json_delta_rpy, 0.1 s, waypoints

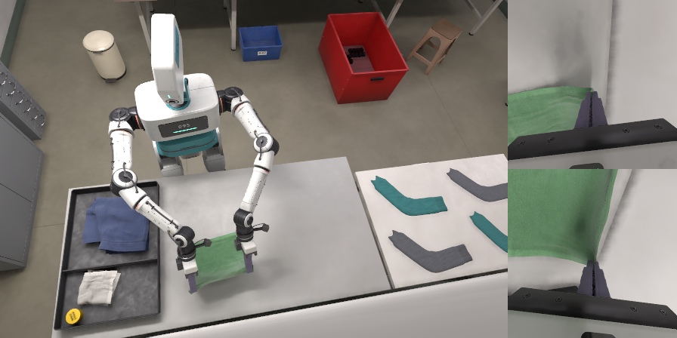R 757 -118 113, 61 -9 -79, 79 9 60, 3. L 748 120 111, 61 -6 -79, 79 7 61, 3. Base. Camera 918 -2 1429, -41 19 -89, 29 95 7

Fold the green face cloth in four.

{"right": {"position": {"x": 21.3, "y": -0.3, "z": -1.9}, "rotation": {"roll": 0.2, "pitch": -1.9, "yaw": 0.5}, "grip": 0.00}, "left": {"position": {"x": 20.9, "y": 0.1, "z": -2.3}, "rotation": {"roll": 0.3, "pitch": -2.0, "yaw": 0.0}, "grip": 0.00}}
